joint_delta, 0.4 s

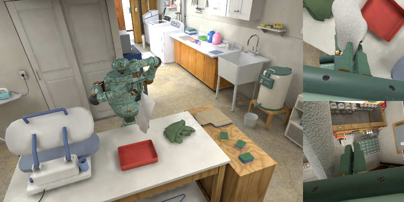R joints 103 10 -81 107 -161 77 47, 504 140 356, 69 58 -42, -64 77 1, 5. L joints 148 14 -112 73 164 -118 114, 497 97 464, 24 10 -97, 38 -92 0, 5. Torso joints 343. Base. Camera 1820 -99 1162, -84 17 -51, 25 97 -8

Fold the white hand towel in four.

R504533515523554494468495 L470552549513469547550499 T498 B500500500
